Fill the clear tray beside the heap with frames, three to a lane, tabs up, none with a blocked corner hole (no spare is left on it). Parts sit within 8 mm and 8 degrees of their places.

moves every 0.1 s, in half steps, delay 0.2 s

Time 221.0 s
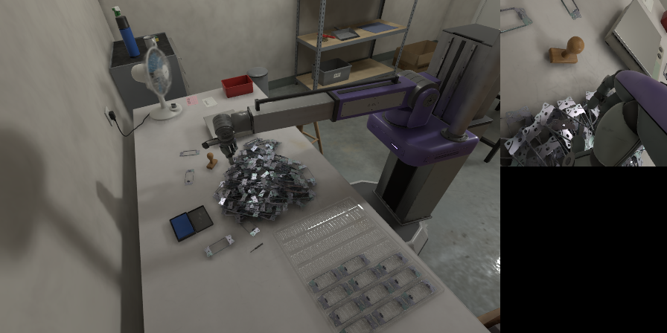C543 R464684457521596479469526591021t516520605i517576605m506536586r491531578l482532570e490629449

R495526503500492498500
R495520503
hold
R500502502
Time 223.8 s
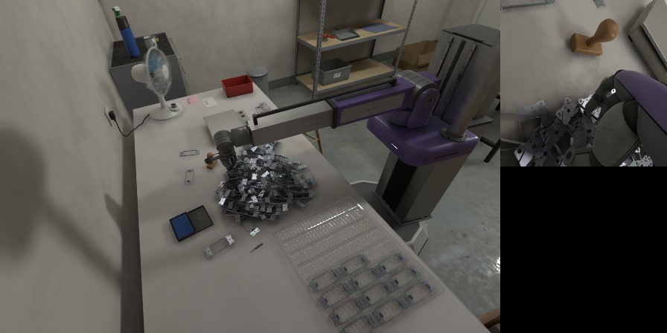C543 R463699456524595482464526589013t517525604i517571605m506534583r492530575l483531567e489641448

Rm500499496r500499496l501499496
R500490502m500499496r500499496l500499496
R497476505m500499496r500499496
R494448507m500499496r500499496l500500498
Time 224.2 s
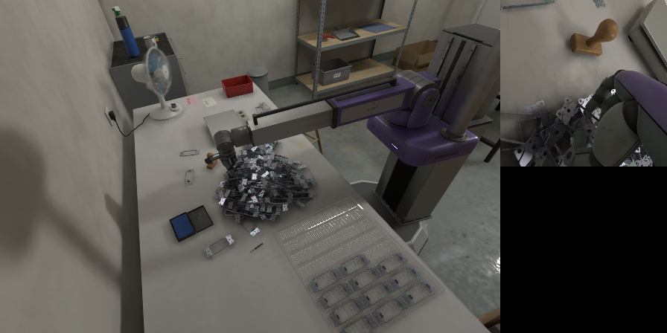C543 R463698456524595482464526589012t517525604i517571605m507532577r492529570l484530561e489641448

R493414505m500500496r500500496l501501498
R493400503
R496412501
R498442502m500501497r500500497
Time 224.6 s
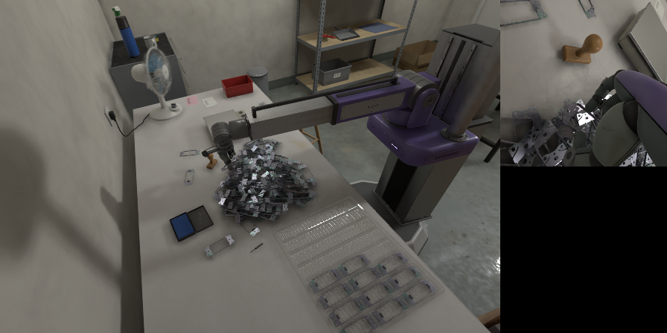C543 R462685456524595482464526589011t517525604i517571605m507532572r492528566l484531557e488629448

R500470500
hold
hold
hold
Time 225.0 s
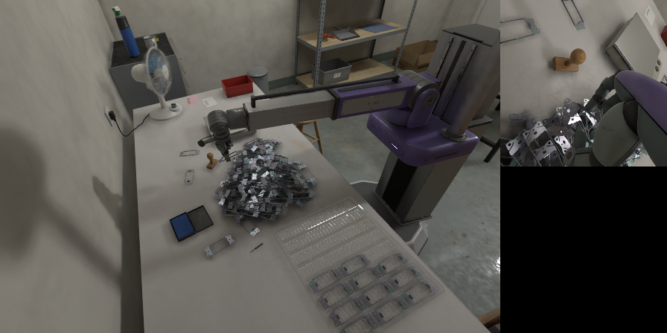C543 R461678456524595482464526589012t517525604i517571605m507533570r492528565l484531557e487623448

R509498486t501510496i502489495r500501498
R518498465502500502500
R530500433503500505500
R544500409503500505500
R556502391503500505500
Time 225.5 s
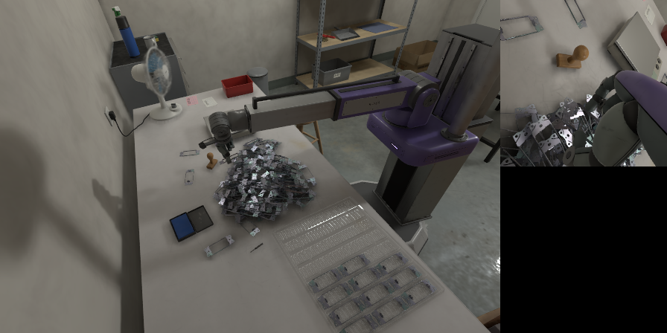C543 R464678450523596483464525590012t518525604i517571605m507533570r493529565l484531557e491623442

R563502386503500507500
R567502387503502507500
R571502386503502507500
R574504389503502507500
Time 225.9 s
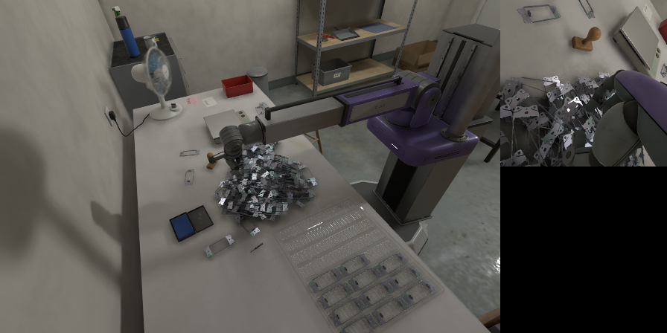C543 R475679429518597485463521590012t518525604i517571605m507533570r493529565l484531557e503624423

R580504394502500509500
R585504399502500509500
R590506401502500509500
R594508403502500509500
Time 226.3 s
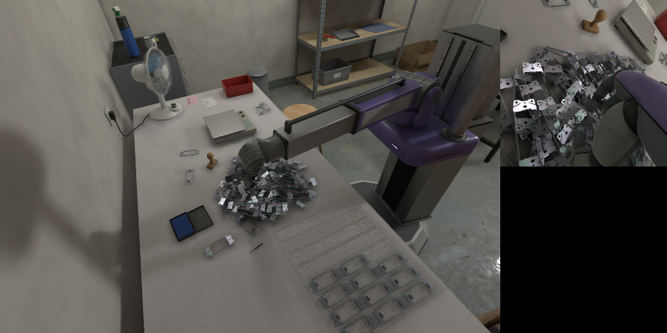C543 R489680408513598487462516591012t518525604i517571605m507533570r493529565l484531557e519626403

R595508408502500509500
R598508412502500509500
R604508416502500509500t499510496i502488495r499500498
R609510421502500509500
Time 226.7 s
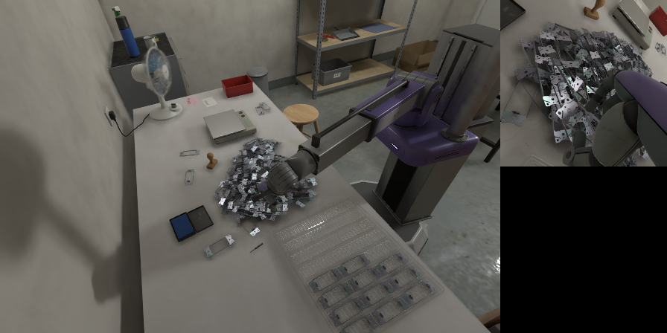C543 R505682391507599489462512592012t518525604i517571605m507533570r493529565l484531557e533628391

R609510427502500511500
R614514432502500511500
R618514435502498511500
R621516442502498511500
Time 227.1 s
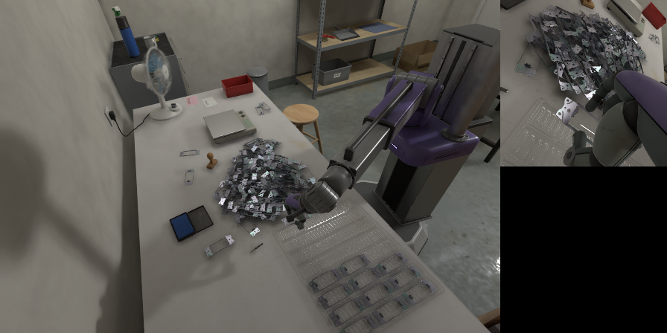C543 R525684376500600492461508592012t517525604i517571605m507533570r492529565l484531557e553631377

R621516448501498513500
R622518454501500513500
R625520459499500512500
R628520466499498512500
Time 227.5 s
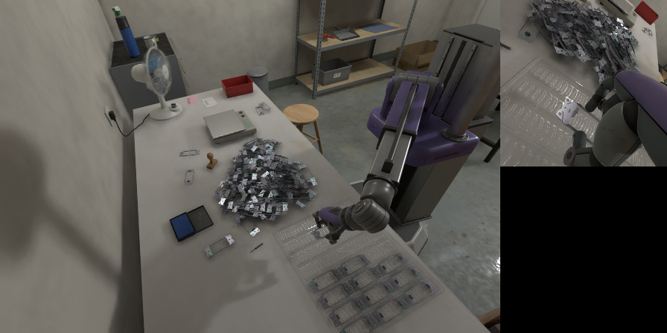C543 R551688363490599493460502591012t517525604i517571605m507533570r492529565l484531557e583637364

R628520474501498513500
R626522482501498515500
R617522486501498513500
R591518493500498510500
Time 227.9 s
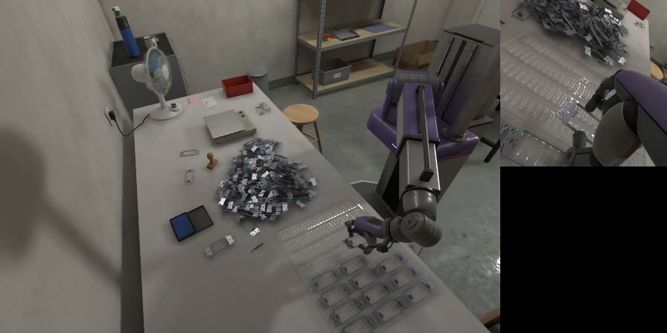C543 R575692357480598494459497591012t517525604i517571605m507533570r492529565l484531557e608642360

R562512497501498506500
R531506500
hold
hold
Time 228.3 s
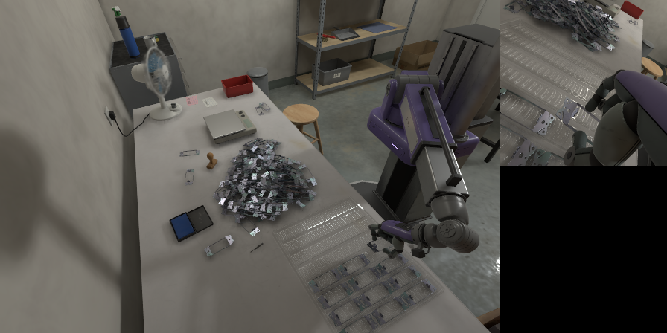C543 R588695356474596494458494590012t517525604i517571605m507533570r492529565l484531557e621646360

hold
hold
hold
hold
R498498502
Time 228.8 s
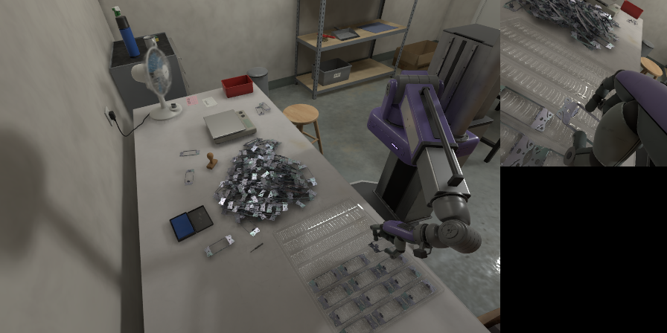C543 R589695356475597494458495590012t517525604i517571605m507533570r492529565l484531557e622646360

hold
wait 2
R502508502
R502518502
R502528502
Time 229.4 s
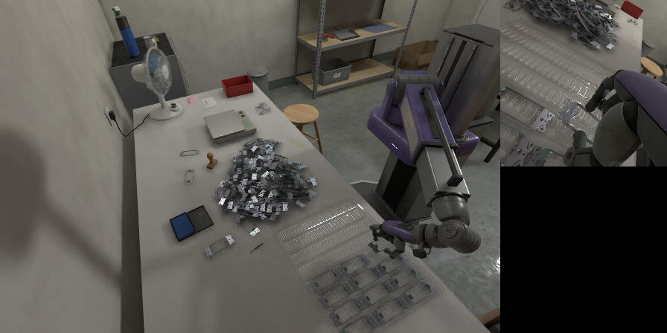C543 R589696356475597494458495590012t517525604i517571605m507533570r492529565l484531557e622646360

R502532502
R500526502
R498518502
R498508502
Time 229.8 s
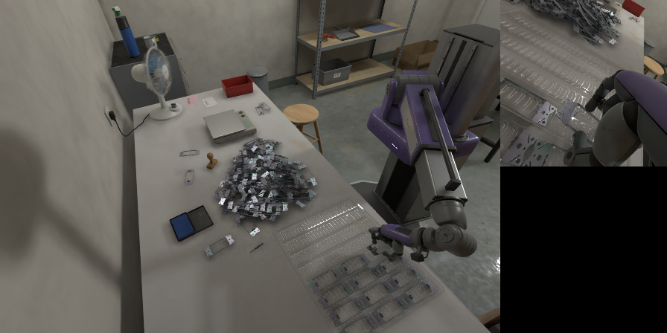C543 R589701356475597494458495590012t517525604i517571605m507533570r492529565l484531557e622651360

hold
hold
hold
Rt500505499i501494498r500500499l500500501
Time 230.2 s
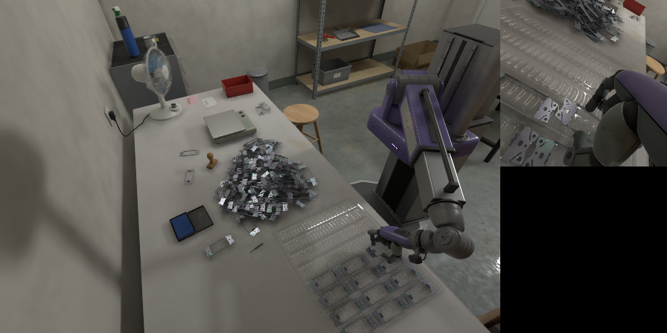C543 R589703356475597494458495590012t517525604i517571605m507533570r492529565l484531557e622652360

R500496500t501500500i500499500r500500501l501500500
Rt500499500i500501500r500500499l501500500
R500494502r500500499l501500500
Rt499498500i500502500r500500499l499500500
R500494502t499496501i499504500m500501507r500500503l499500504
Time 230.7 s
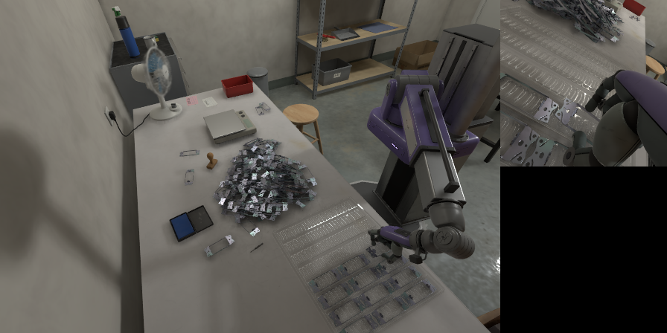C543 R589702356475597494458495590013t517525604i517571605m507533570r492529565l484531556e622652359

R500486502t499495502i499505500m500502509l499500505
R498474502t500496501m500502509r499502509l500501509
R484458501500494492500m500502508l500500505
R461446500501488484500m500502507r499501505l500501508
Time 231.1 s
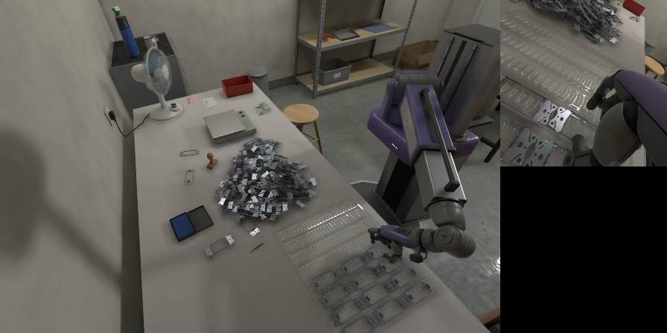C543 R589700356475597494458495590020t516520606i516576606m507534578r492529569l482531561e622650360

R428444503503476468500m500501506r500501503
R398448509503468458500r500501503l500501505
R376456517500458451500r500501502
R368460525498454451500l500501502
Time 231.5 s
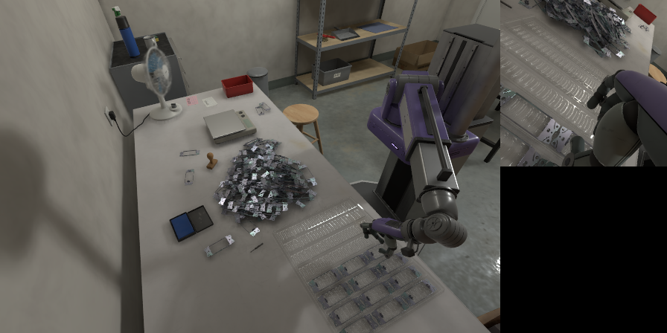C543 R577690356495600493446503584022t517519606i516577606m507536586r491531577l482532568e607638362

R370466536495450454500
R372468547495450458500
R376474556491448463500m500501501
R379476562490450469500
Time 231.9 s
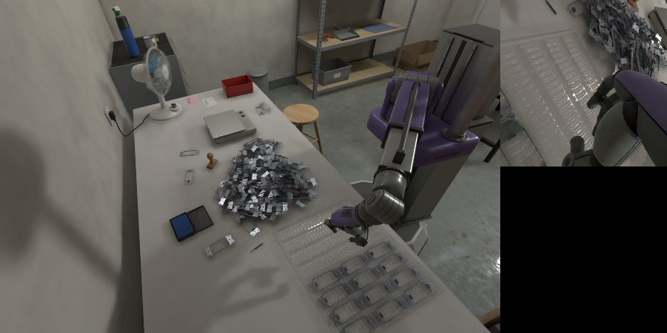C543 R557684361525597494428522566022t517519606i516577606m507536586r491532578l482532570e584630368

R385478570487450473500
R390480577487452477500
R392482584486452481500
R398484587487452485500
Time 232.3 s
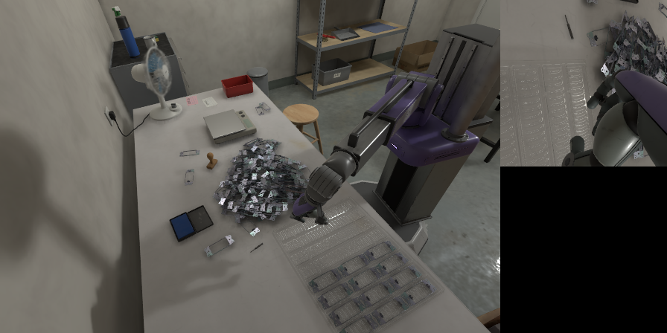C543 R534679373546589500418543538023t517519606i516577606m507537587r491532578l482532570e556624382

R403486590486454489500
R406488595485456493500
R410490598485456495500
R413490600484456497500
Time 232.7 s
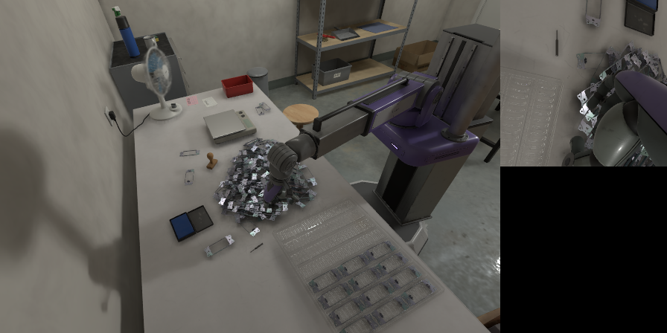C543 R512676392554584508416554503023t517519606i516577606m507537587r491532578l482532570e530620406

R417490603485458501500
R420492606485460503500
R424492609487462505500
R427494613486462507500
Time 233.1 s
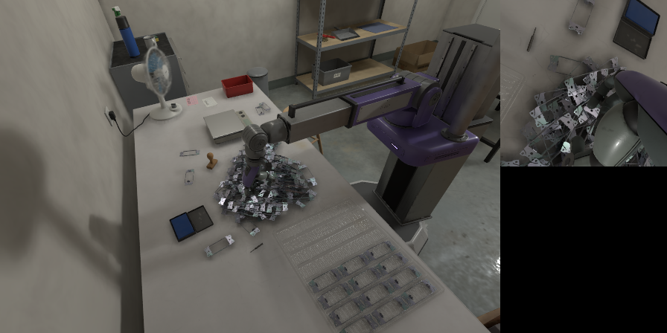C543 R496675412552584514420554474023t517519606i516577606m507537587r491532578l482532570e514619426

R431494612488462510500
R435496615488464510500
R436498617489464512500
R440500620491466514500
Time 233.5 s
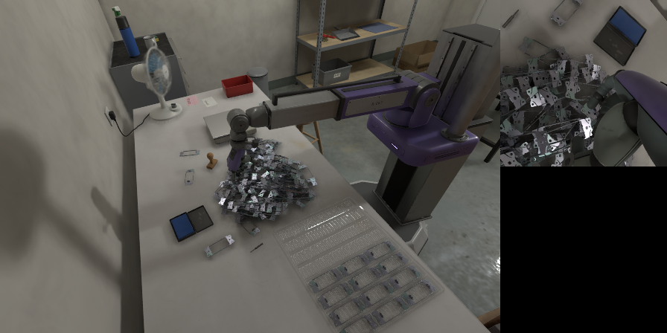C543 R482674434543588519427547450023t517519606i516577606m507537587r491532578l482532570e503619448

R444500621492466517500
R448500622492468517500
R452500621492468517500
R458502612494472517500
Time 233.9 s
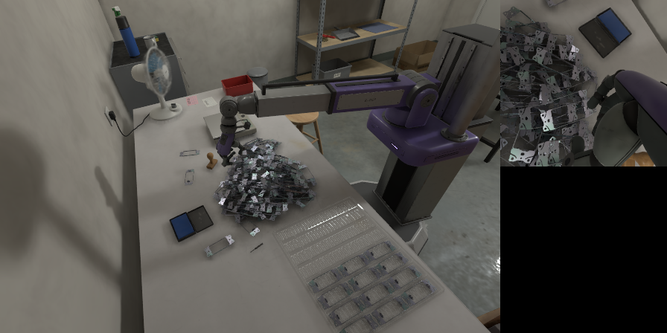C543 R471675454531592521435537434023t517519606i516577606m507537587r491532578l482532570e497620465

R469500588497478514500
R479500561498486510500
R491498531499492506500
R498500512
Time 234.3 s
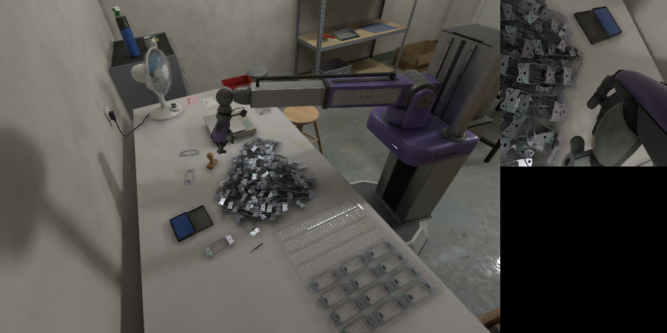C543 R463675474518596522445528422023t517519606i516577606m507537587r491532578l482532570e491621487

hold
R502498500
hold
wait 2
R504496501
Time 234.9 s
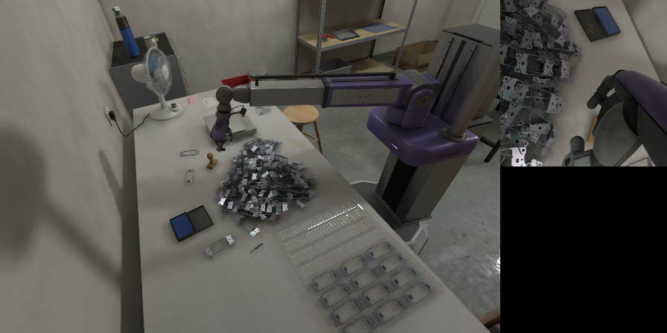C543 R462676476516596522445528421023t517519606i516577606m507537587r491532578l482532570e491621489

hold
hold
R502498500
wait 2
R514490493508504502500
R528480481518510504500
R548466467529516508500
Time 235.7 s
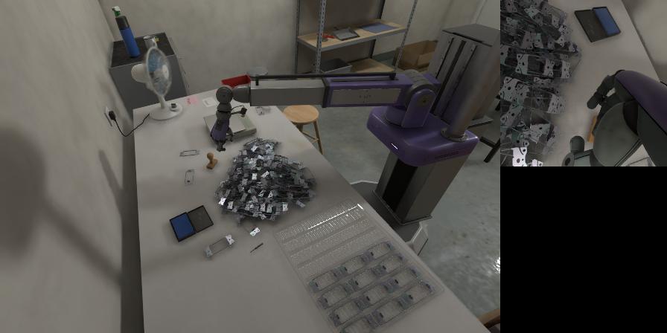C543 R463676476516596522445528421023t517519606i516577606m507537587r491532578l482532570e492621488

R559458461536522512500
R554460464534520511500
R542472474527514510500
R521484488513508505500
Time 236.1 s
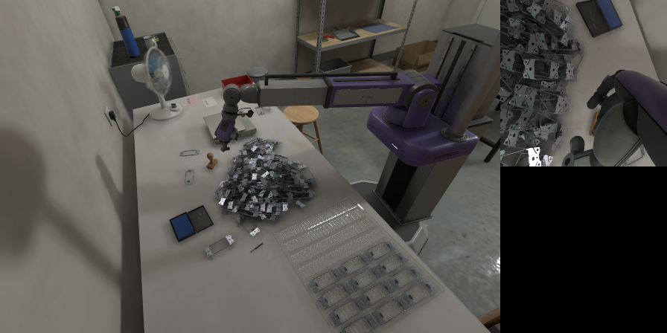C543 R471669470515591539435538435023t517519606i516577606m507537587r491532578l482532570e506614472

R509492498506504501500
hold
hold
hold
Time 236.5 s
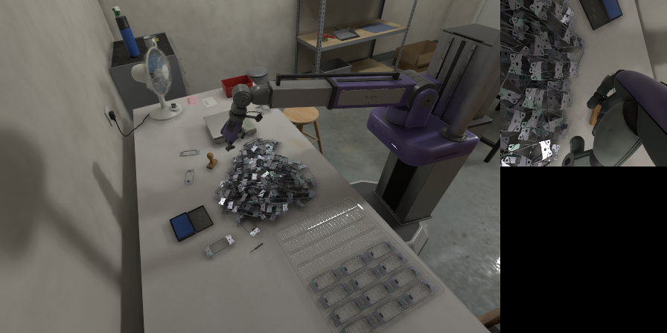C543 R475667468514588546430542442023t517519606i516577606m507537587r491532578l482532570e509613467

hold
hold
R502500500
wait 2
R502498502
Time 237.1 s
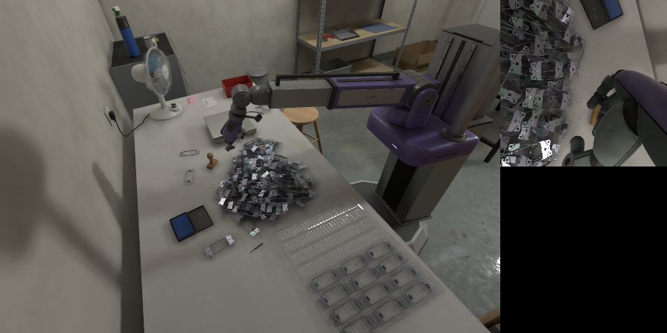C543 R475667468515588546431542442023t517519606i516577606m507537587r491532578l482532570e509613467

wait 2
Rt500499501i500501502
Rt501496505i499507508
Rt502486513i498517513
Rt499478515i499521511
Rt496476510i501515505
Rt498484504i501508501
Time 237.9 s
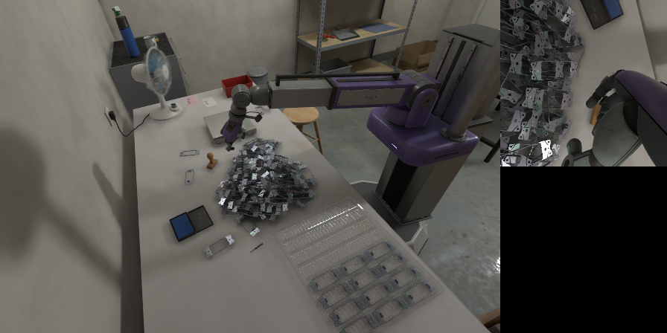C543 R475667468515588546431542442032t518514612i515585614m507537587r491532578l482532570e509613467

Ri501505499
Rt501497500
Rt499499500
R502498502500504500500t499503500i500497501
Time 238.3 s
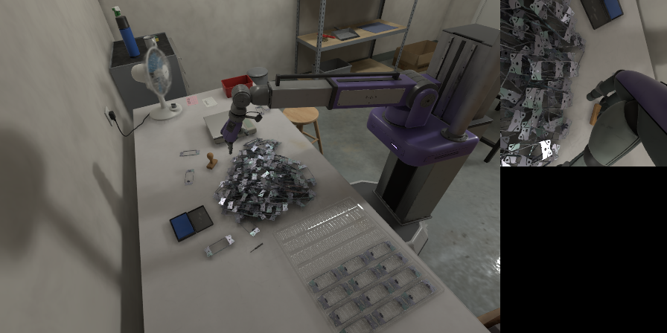C543 R475667468515588546431542442063t516491622i516602619m507537587r491532578l482532570e509613467

R503496505500514498500t499507500i499494502
R506496509500532498500t500510500i500491503
R509494514499552496500t500510499i500490502
R510496519501566496500t500510499i500490502
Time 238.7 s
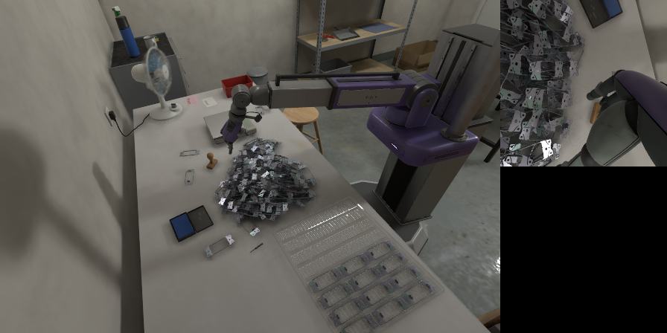C543 R475667468518587545428543446058t515495622i515599620m507537587r491532578l482532570e509613467

R508498520503574496500t500510500i500490502
R508504520505576497500t500511500
R508508520504578499500i500493500
R508512522508578502500t500506500i500492500
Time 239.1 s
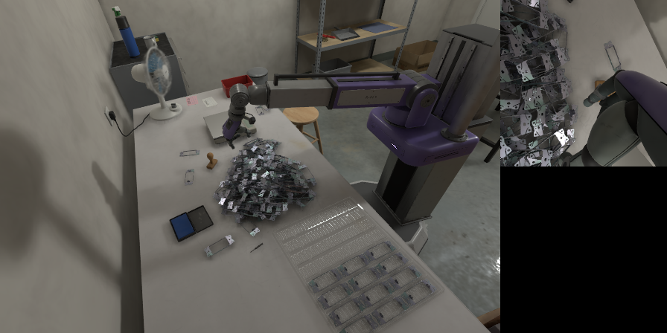C543 R478666471538586533413545482039t515508622i516586623m507537587r491532578l482532570e506613466

R507516524509578504500t500504500i500490500
R507520524513576505500t500505500
R507524526515576507500t500506500i499494500
R505528526517576508500t500507500
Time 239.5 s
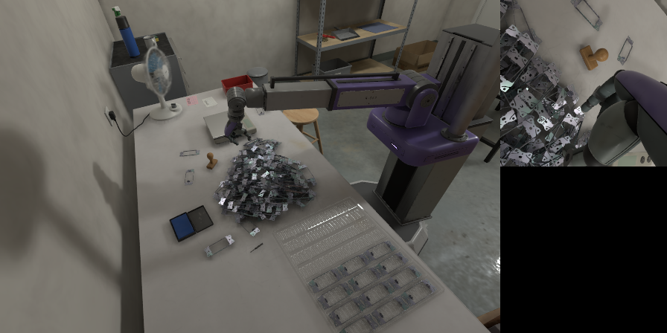C543 R479669475549586514415544530026t515516622i516576623m507537587r491532578l482532570e503616466

R506532528518576510500t500499500i500496500m500499499
R506536530522574511500t500496500i500499500m499500500
R509540533526572514500t500498500
R509542533527570516500t500504500
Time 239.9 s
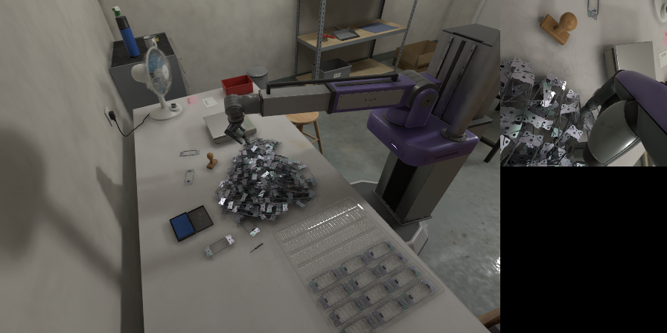C543 R480675479548588499439534572019t515520622i515571623m507536587r491532578l482532570e500623466

R511544533529566516500t500506499i500496499m500500499
R510540529526556514500t501512497i502488498m501498496r500499496l501499498
R510532522520542510500t500502500i500501500m501500500r500499500l500500501
R505518513513524507500t500503500i500500501m500500501r500499500l500500501
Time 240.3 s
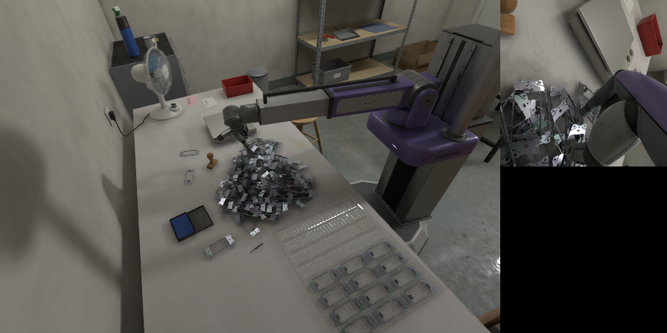C543 R482684485537593496476514596015t515523622i515569622m506537586r491532578l482532570e498633465

Rt500496501i499508501r500500501l500501502
R502500502502502500500
Rt500498501
Ri500501500
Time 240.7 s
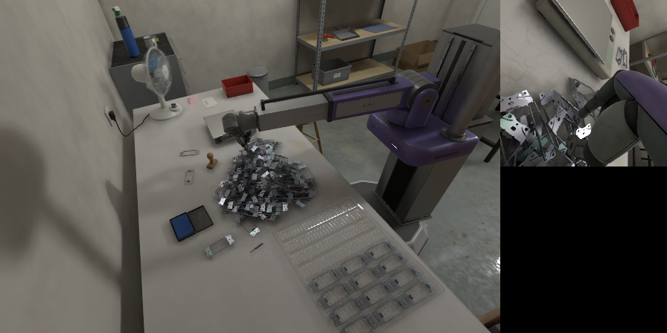C543 R482688487533594498491506599013t515525621i515570623m506536586r491531578l482532570e497636465

hold
Rt500497500i500503500
Rt500494500i500506500
hold
hold
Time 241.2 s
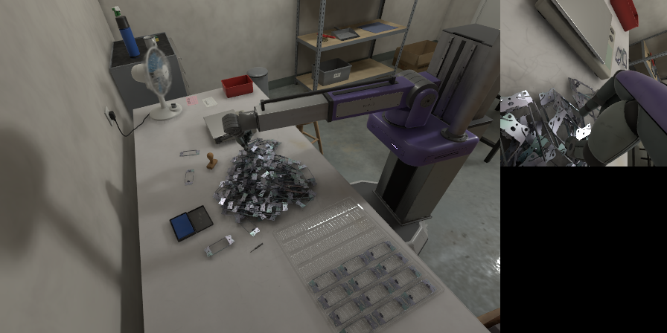C543 R482688487533594498491506599017t515522622i515573623m506536587r491531578l482532570e497637465

hold
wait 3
R502504500
R502514500
R500526498
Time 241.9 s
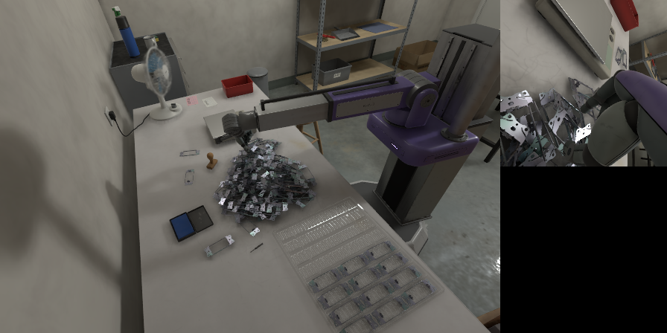C543 R482688487533594498491506599024t515518622i515577623m506536587r491531578l482532570e497637465

R498534498
R498530498
R500524500
hold
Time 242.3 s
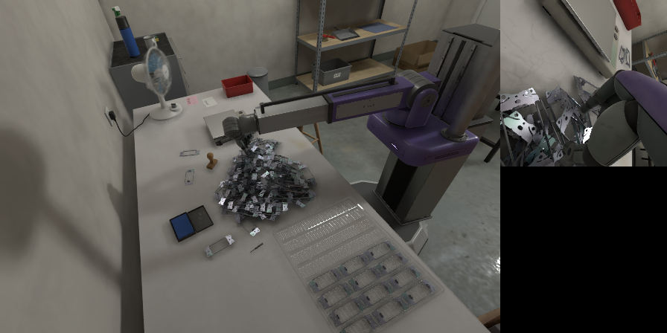C543 R482693487533594498491506599024t515518622i515577623m506536587r491531578l482532570e496642464

hold
hold
hold
hold
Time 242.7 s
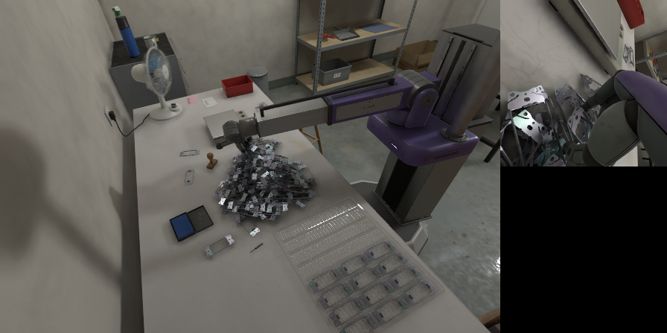C543 R482696487533594498491506599024t515518622i515577623m506536587r491531578l482532570e496643464

Rt500505500i500501500
R502498502t500506500i500498500
Rt500506500i500494500
Rt500505500i500493500
Rt500504500i500492500
